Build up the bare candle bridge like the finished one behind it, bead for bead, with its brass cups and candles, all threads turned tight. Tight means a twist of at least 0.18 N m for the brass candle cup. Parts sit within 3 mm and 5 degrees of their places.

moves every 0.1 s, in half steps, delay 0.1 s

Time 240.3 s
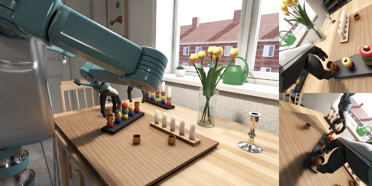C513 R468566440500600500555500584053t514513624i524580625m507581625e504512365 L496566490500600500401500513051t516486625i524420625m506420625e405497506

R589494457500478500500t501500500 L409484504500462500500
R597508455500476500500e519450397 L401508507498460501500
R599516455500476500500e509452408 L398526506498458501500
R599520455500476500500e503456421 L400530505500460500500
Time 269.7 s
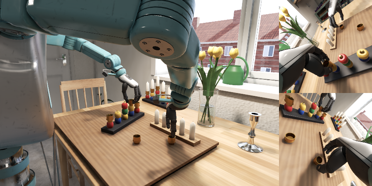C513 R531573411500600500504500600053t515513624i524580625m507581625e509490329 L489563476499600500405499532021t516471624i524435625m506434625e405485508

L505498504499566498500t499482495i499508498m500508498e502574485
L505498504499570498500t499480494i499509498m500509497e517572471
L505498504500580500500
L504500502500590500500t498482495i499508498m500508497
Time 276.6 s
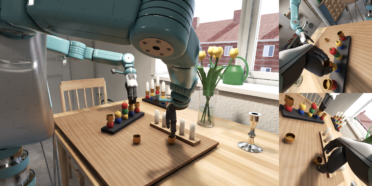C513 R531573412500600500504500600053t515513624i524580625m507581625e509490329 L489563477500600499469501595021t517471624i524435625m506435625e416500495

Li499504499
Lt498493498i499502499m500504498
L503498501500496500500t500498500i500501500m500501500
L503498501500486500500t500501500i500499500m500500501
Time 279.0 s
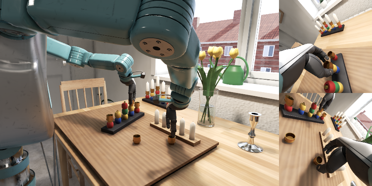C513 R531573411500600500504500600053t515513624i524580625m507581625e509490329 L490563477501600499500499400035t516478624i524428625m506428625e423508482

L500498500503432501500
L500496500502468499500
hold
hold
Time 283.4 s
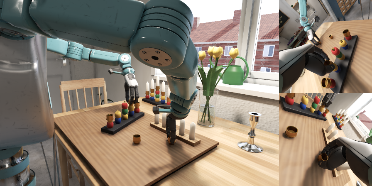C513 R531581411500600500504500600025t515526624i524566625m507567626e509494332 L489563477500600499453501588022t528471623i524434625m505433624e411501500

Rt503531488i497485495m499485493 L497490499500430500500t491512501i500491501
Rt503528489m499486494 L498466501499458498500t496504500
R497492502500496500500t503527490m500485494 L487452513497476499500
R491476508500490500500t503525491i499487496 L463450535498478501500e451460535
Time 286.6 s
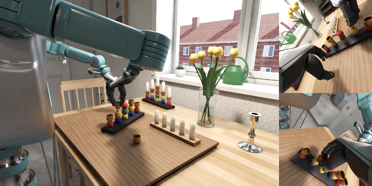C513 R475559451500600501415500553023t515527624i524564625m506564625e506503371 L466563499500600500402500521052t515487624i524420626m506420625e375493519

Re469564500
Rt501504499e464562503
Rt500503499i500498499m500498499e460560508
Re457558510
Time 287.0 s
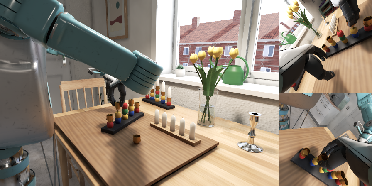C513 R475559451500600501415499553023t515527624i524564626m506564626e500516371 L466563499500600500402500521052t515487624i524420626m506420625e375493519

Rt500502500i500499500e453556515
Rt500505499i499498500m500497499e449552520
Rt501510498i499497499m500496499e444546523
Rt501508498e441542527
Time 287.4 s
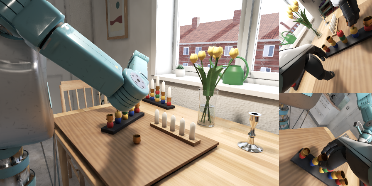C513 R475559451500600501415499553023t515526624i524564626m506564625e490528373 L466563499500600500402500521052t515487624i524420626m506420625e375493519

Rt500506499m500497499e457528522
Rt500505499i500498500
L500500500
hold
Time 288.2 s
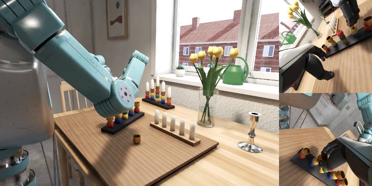C513 R475559451500600501415500553023t515527624i524564626m506564626e481534377 L465563499500600500402500521052t515487624i524420626m506420625e375493519

Re548464480
Rt500504499i499498499e553458479
Rt501507498m500497499e551454483
Rt501508498e548450487
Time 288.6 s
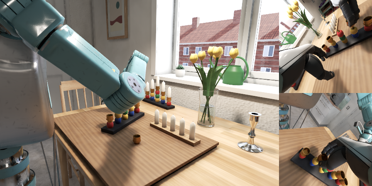C513 R475559452500600501415500553024t515526625i524564625m506564625e490528374 L465563499500600500402500521052t515487624i524420626m506420625e375493519

Rt501510498i500496499m500496499e545446489
Rt501512498i499494499m500494498e540446492
Re536444497
Rt500510498i499495499e532442499
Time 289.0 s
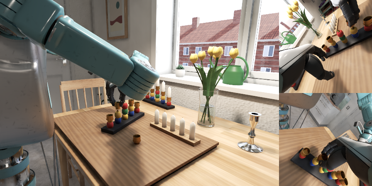C513 R475559451500600500415500553022t515528624i524564625m506565626e499517371 L465563499500600500402500521052t515487624i524420626m506420625e375493519

R500500500t500507498i500497499m500495498e526448500
R498502501498500501500t500505499m500496499e512472504
R497506499t500504499i500498499m500497499e502494503
R497510499t500503499
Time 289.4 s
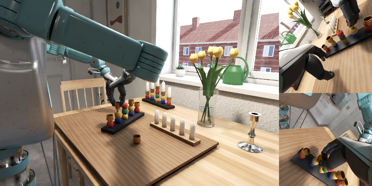C513 R475559452500600500415500553022t515527624i524564625m507565626e504507371 L465563499500600500402500521052t515487624i524420626m506420625e375493519

R499514498i499499500
R500514500t500503500m500498499
R500512500500502500500t500504499
R501506502500510500500t501505499i500497499m500497499
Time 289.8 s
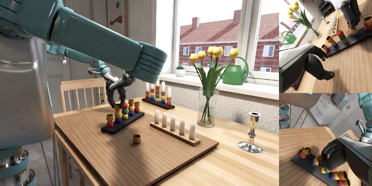C513 R474561451500600500415500553023t515526624i524564625m507564626e504508371 L465563499500600500402500521052t515487624i524420626m506420625e375493519

R501504502500528500500t501504499i500498499
R502504499499560498500t501505499
R502504499499586498500t501507499
R502504499500596500500t501510498i499497500m499496499
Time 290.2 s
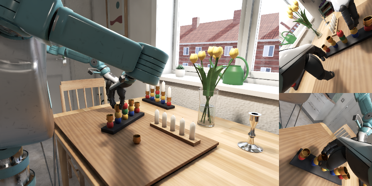C513 R474562452500600499429501570023t515526624i524564625m507564625e505509367 L465563499500600500402500521052t515487624i524420626m506420625e375493519

R499504498501596502500t501511497i499496499m499495498 L500500500
R499504498501598502500t501510498
R500504500500600500500t501508498
R500502500500602500500t501507499m500496499
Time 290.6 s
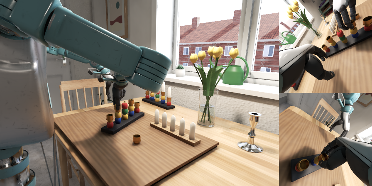C513 R474562452500600500490500599022t515527624i524564625m506565625e504513360 L465563499500600500402500521052t515487624i524420626m506420625e375493519

R500502500500602500500m500495499
R500502500500602500500t502509498
R500502500500602500500t502508498e445542567
R500502500500602500500t502507499i500497500m500496499
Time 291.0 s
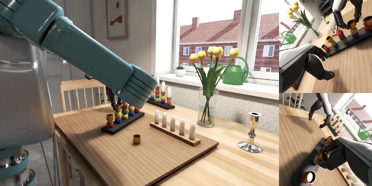C513 R475562452499600500551501586022t514527624i524564625m506564626e496524367 L465563499500600500402500521052t515487624i524420626m506420625e375493519

R500502500499596498500t502506499i500498500m500497499
R496502500500578500500t502505499e474488568
R496502500500562500500t502504499e524424570
R498504501500554500500i499498500e537396571
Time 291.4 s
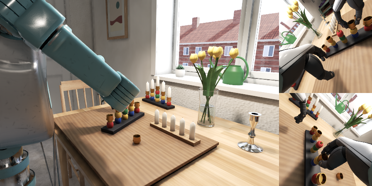C513 R474562452499600501596501528023t514527624i524564626m506565626e486528381 L465563499500600500402500521052t515487624i524420626m506420625e375493519

R500502500500548500500t502502500m500496499e520412558
R500502500498528501500
R500502500498510501500
Ri500499499m500497499
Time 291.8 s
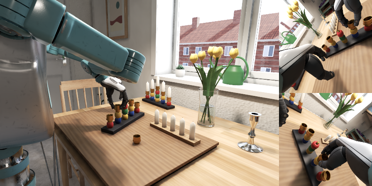C513 R475562452500600501600500499023t514527624i524564626m506565626e491512392 L465563499500600500402500521052t515487624i524420626m506420625e375493519

hold
Rt501502500m500498500
R498502501500498500500t500501500i500499500m500499500e504492502
R498502501500494500500t500499500i500500501m500499500e508484502
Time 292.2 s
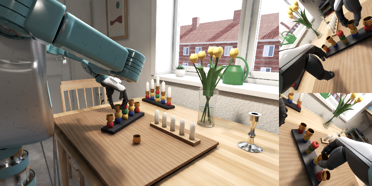C513 R475562452500600500600500497024t515526625i524564625m506565626e491512393 L465563499500600500402500521052t515487624i524420626m506420625e375493519

R497502499500480500500i500501501m500501500e518472496
R500502500500460500500t500498500i500502500m500502500
R500502500501434502500t500497500i500502500m500503500e540466466
R500502500501412502500t500496500i500503500m500504500
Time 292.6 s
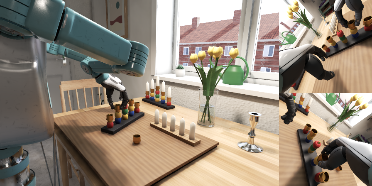C513 R475563452500600500598500518027t515525625i524566626m506566626e494507392 L465563499500600500402500521052t515487624i524420626m506420625e375493519

R500500500500400500500t500496500i499507500m500507500
R500498500500396500500t500498500i500506500m500505500
R500498500500396500500i500503499m500502500
R502498499500396500500
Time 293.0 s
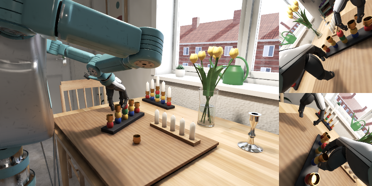C513 R474563452500600500562500579037t515521625i524572626m506572626e504499379 L465563499500600500402500521052t515487624i524420626m506420625e375493519

R502500499499396503500t500501500e527444453
R500500500499394503500
R501498502501410502500
R504496502503438501500e498434523
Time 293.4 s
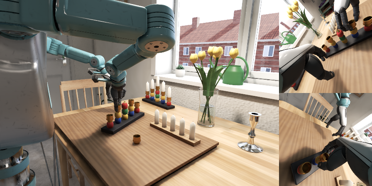C513 R474563451500600499491501600035t515522625i524572625m506572626e510488369 L465563499500600500402500521052t515487624i524420626m506420625e375493519

R502498503501454502500
R502500503500458500500e489452532
R505498504500460500500e496496512
R501500502500454500500e505552485
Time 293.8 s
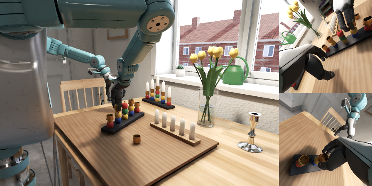C513 R475563452500600500457500590035t515522625i524572625m506572626e509475375 L465563499500600500402500521052t515487624i524420626m506420625e375493519

R497500499500442500500e504588479
R499502498500436500500e495592491
R500500500500426500500
R500500500500412500500
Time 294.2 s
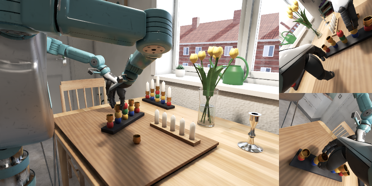C513 R475563452500600499424501565035t515522625i524572625m506572626e509489372 L465563499500600500402500521052t515487624i524420626m506420625e375493519

R500500500500400500500
R499500498500394500500
R497500499500412500500e457500578
R498500501500454500500
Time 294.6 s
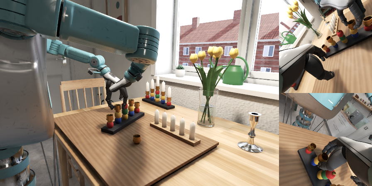C513 R474562452499600500400499501035t515522625i524572625m506572626e502497385 L465563499500600500402500521052t515487624i524420626m506420625e375493519

R503500501499486498500
hold
hold
R500500500501502497500t500503500i500498500m500497500
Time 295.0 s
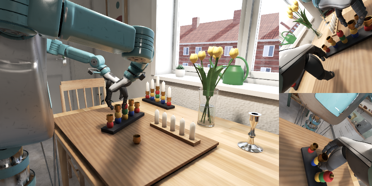C513 R475562452499600499401499488035t515522625i524572625m506572626e499496391 L465563499500600500402500521052t515487624i524420626m506420625e375493519

R500500500501504497500t500506500i500495500m500494500
R500500500500508500500t500506500
R500500500500510500500t500505500i500495500m500495500
R500500500500518500500t500504499i500499500m500499499
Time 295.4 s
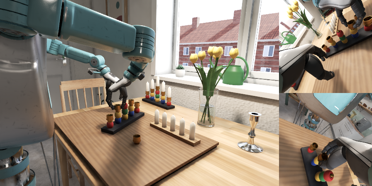C513 R475562452500600499400500492026t515526625i524567625m506567626e499496390 L465563499500600500402500521052t515487624i524420626m506420625e375493519

R500500500500530500500t501513496i499496498m500495497
R500502500500560500500t502520493i499492497m500492496
R499502498500588500500t503518494i499493498m500493497e540490424
R499500498501598502500t503521493i499492498m500491497
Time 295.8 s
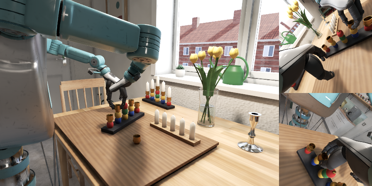C513 R475563452501600499403501525022t514529624i524566624m506565624e503496384 L465563499500600500402500521052t515487624i524420626m506420625e375493519

R500500500500596500500t504524491i498490497m500489496e530456442
R500500500500582500500
R497500499501564502500i498489497m499488496e510446487
R498500501501552502500t504523492i498490497
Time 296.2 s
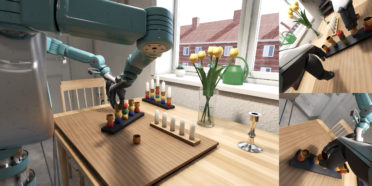C513 R475563452500600500437501578021t514529624i524565624m506565624e509489372 L465563499500600500402500521052t515487624i524420626m506420625e375493519

R498500501498548501500t504522493m500489497e500448512
R497500499498550501500t503520494i499492498m500491497
R496500500498556501500t503518494i499493498m500492497
R496502500498562501500t504516496i499494499m500493498
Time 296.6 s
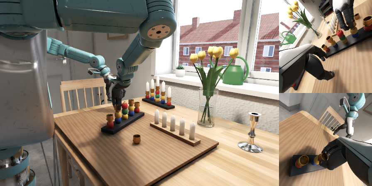C513 R475563451500600500468500595021t514529624i524565625m506565625e510480372 L465563499500600500402500521052t515487624i524420626m506420625e375493519

R498502501500566500500t504514496i499495499m500494498
R498502501500582500500t505513497i499496499e491562501
R498500501498598501500t504512497m500495498
R499500503498608501500t504511498i499496499
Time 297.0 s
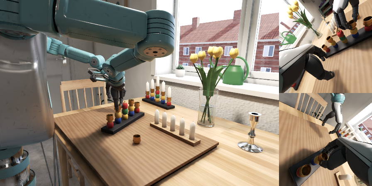C513 R475563451500600500512500599022t514529624i524565625m506565625e510491369 L466563499500600500402500521052t515487624i524420626m506420625e375493519

R499500503500610500500t504511497e462554568
R499500503499610498500
R499500503499610498500m500496499
R499500503499610498500t504513497m500495499e438542575
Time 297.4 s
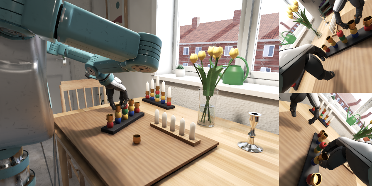C513 R475563451499600501584500555022t514528624i524565625m506565625e503502380 L465563499500600500402500521052t515487624i524420626m506420625e375493519

R499500503497606499500t505515496i499495499e444510577
R499500503497570499500m500494498
R499500503499530498500e486494523
Rt504514496m500495498
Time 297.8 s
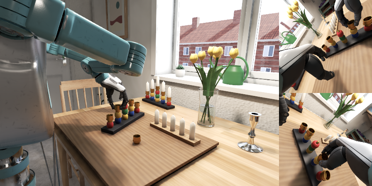C513 R474563451500600501600500498022t514528624i524565625m506565625e493507394 L465563499500600500402500521052t515487624i524420626m506420625e375493519

Rt504513496
hold
R501500502498498501500t502507498i500497499m500497499
R501500502498494501500t500501500i500499500m500499500e504490500
R501500502498484501500t500499500i500501500m500501500e513474499
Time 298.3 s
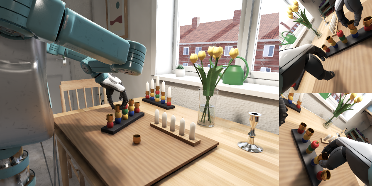C513 R474563451501600501600499497022t514528624i524566625m505565625e492506395 L465563499500600500402500521052t515487624i524420626m506420625e375493519

R501500502498464501500t500498500i500502500m500502500
R501500502498440501500t500498500i500503500m500503500e534466472
R502500499498418501500t500498500i500503500m500503500
R502500499498402501500t501495500i500504500m501505500
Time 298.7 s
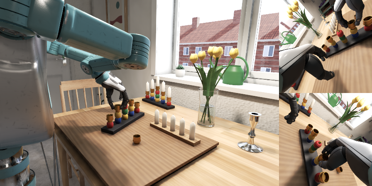C513 R474563452500600501599500516026t514526624i524567625m505567625e497501392 L465563499500600500402500521052t515487624i524420626m506420625e375493519

R502500499500396500500m501504500
R500500500501396502500t501497500
R499500498501396502500e535454434
R502500499500394500500
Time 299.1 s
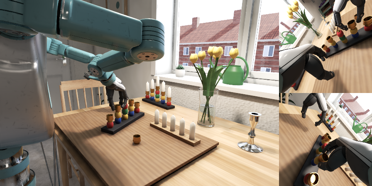C513 R474563452500600500557500582035t515522624i524571625m506572625e506493378 L465563499500600500402500521052t515487624i524420626m506420625e375493519

R502500499498394501500e513420483
R503498501499412503500
R505496504501446502500
R502498503503474501500e493460519
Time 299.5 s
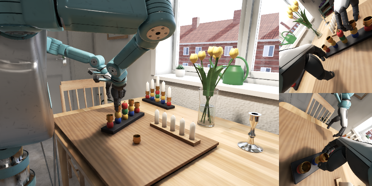C513 R474563451500600499488501599035t515521624i524571625m506572625e510478373 L465563499500600500402500521052t515487624i524420626m506420625e375493519

R501500502500484500500
R500500500500484500500
R500500500500484500500
R500500500500484500500
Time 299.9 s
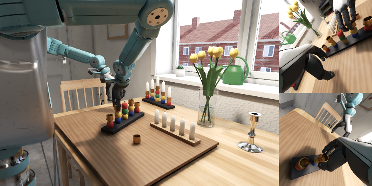C513 R474563452500600500473500596035t515521624i524571625m506572625e508471377 L465563499500600500402500521052t515487624i524420626m506420625e375493519

R498500501498482501500
R500500504500484500500e470460539
R503500512502488496500e512528485
R501502502502486499500e545590435
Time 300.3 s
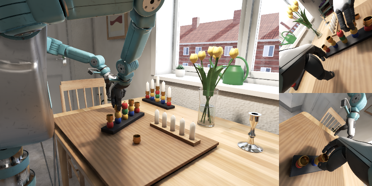C513 R474563452500600500460500592035t515521624i524571625m506572625e503462385 L465563499500600500402500521052t515487624i524420626m506420625e375493519

R504500491498482501500e539588434
R503498493498478501500t500502500
R500500500499464498500t500501500e507564477
R500502500500446500500e501586483
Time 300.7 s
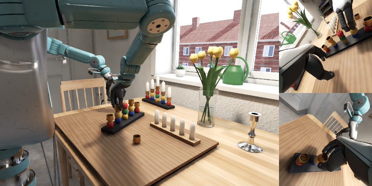C513 R475562452500600500450500586036t515521624i524571625m506572625e509477375 L466563499500600500402500521052t515487624i524420626m506420625e375493519

R502502499500436500500
R502500499500422500500
R498498501500406500500
R497500499500398500500
